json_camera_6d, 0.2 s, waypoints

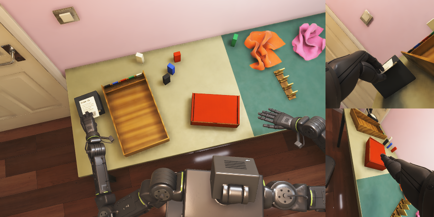R 499 82 1293, 5 30 95, -82 -54 21, 25, tips 47 87 62, 22 121 81, 4 129 86, -14 119 86, -34 103 72. L -352 39 1443, -20 -37 91, 29 86 41, 8, tips 13 -29 105, 17 -49 105, 4 -50 105, -11 -46 102, -23 -49 92. Base. Camera 1448, -5 -31 -95
{"right": {"position": [0.499, 0.082, 1.293], "rotation": [-0.576, 0.787, -0.220, -0.816, -0.538, 0.211], "gripper": 0.025, "thumb": [0.047, 0.087, 0.062], "index": [0.022, 0.121, 0.081], "middle": [0.004, 0.129, 0.086], "ring": [-0.014, 0.119, 0.086], "little": [-0.034, 0.103, 0.072]}, "left": {"position": [-0.352, 0.039, 1.443], "rotation": [0.936, -0.347, 0.061, 0.293, 0.864, 0.410], "gripper": 0.008, "thumb": [0.013, -0.029, 0.105], "index": [0.017, -0.049, 0.105], "middle": [0.004, -0.050, 0.105], "ring": [-0.011, -0.046, 0.102], "little": [-0.023, -0.049, 0.092]}, "base": [0.000, 0.000, 0.000]}

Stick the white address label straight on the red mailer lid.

{"right": {"position": [0.500, 0.083, 1.293], "rotation": [-0.576, 0.787, -0.220, -0.816, -0.538, 0.211], "gripper": 0.025, "thumb": [0.047, 0.087, 0.062], "index": [0.022, 0.121, 0.080], "middle": [0.004, 0.129, 0.086], "ring": [-0.015, 0.121, 0.082], "little": [-0.034, 0.104, 0.072]}, "left": {"position": [-0.352, 0.039, 1.443], "rotation": [0.936, -0.347, 0.061, 0.294, 0.864, 0.410], "gripper": 0.000, "thumb": [0.013, -0.035, 0.105], "index": [0.017, -0.044, 0.105], "middle": [0.004, -0.045, 0.105], "ring": [-0.011, -0.047, 0.102], "little": [-0.023, -0.045, 0.092]}, "base": [0.000, 0.000, 0.000]}
